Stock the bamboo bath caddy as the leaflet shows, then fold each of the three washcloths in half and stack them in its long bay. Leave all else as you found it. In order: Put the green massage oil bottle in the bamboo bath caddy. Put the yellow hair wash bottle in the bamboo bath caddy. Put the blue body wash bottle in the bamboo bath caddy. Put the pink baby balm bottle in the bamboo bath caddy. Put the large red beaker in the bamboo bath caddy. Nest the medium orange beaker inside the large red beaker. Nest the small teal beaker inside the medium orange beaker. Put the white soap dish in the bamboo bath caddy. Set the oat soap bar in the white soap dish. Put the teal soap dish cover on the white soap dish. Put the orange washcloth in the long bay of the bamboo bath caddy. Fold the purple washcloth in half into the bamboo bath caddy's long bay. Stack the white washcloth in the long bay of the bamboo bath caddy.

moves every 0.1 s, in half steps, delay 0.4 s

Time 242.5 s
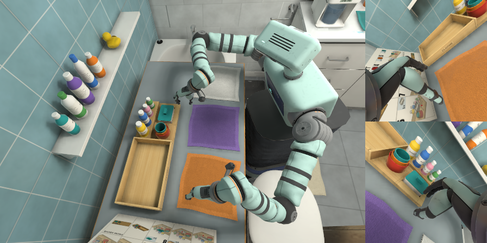C559 R485694387499600500401499515045t513511605i517568605m504568605e509661459 L501684277500600500600500503079t512507604i517418606m503415605e571695265

R532496507
Re504486498
R506498502
hold
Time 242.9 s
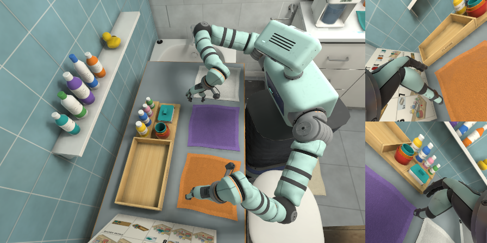C559 R500694389499600500401499515045t513511605i517568605m504568605e511650460 L501684277500600500600500503079t512507604i517418606m503415605e571695265

hold
hold
B500500501
B501501505
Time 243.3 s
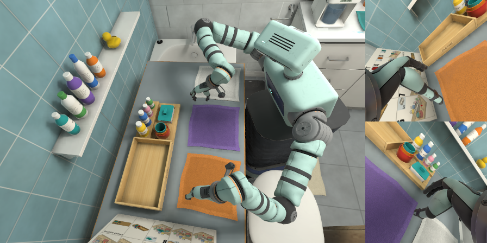C559 R504694390500600500401500515045t513511605i517568605m504568605e512646460 L501684277500600500600500503079t512507604i517418606m503415605e571695265

B502502510
B502502512
B502502510
B501501506
hold
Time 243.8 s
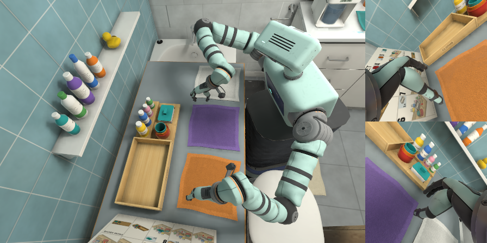C559 R504694389500600500401500514045t513511605i517568605m504568605e512646459 L502684275500600499600500504079t512507604i517418606m503415605e572695265

R502496506500500500500
R502496504
hold
hold
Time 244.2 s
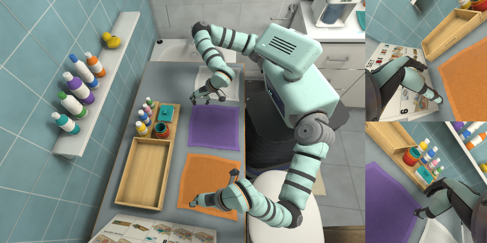C559 R503694384500600500401500511045t513511605i517568605m504568605e509646455 L504685271500600500600500507079t512507604i517418606m503415605e575695262

hold
hold
hold
hold
